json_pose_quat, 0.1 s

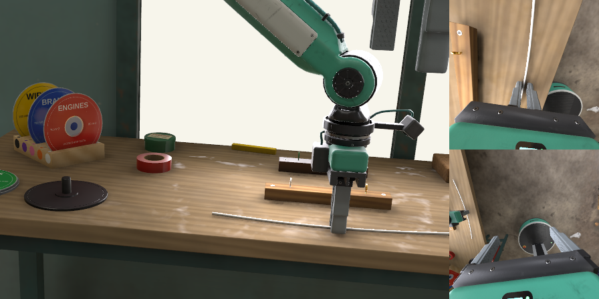R 570 97 1107, 0 0 -100, 0 -100 0, 110. L 623 431 812, 0 -1 -100, -14 -99 1, 12. Camera 393 -407 1164, 7 96 -28, 100 -6 5
{"right": {"position": [0.570, 0.097, 1.107], "rotation": [0.001, 1.000, -0.001, -0.001], "gripper": 0.110}, "left": {"position": [0.623, 0.431, 0.812], "rotation": [0.003, 0.998, -0.069, 0.001], "gripper": 0.012}}

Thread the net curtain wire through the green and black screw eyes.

{"right": {"rotation": [0.000, 1.000, -0.001, 0.000]}, "left": {"position": [0.623, 0.431, 0.813], "gripper": 0.000}}
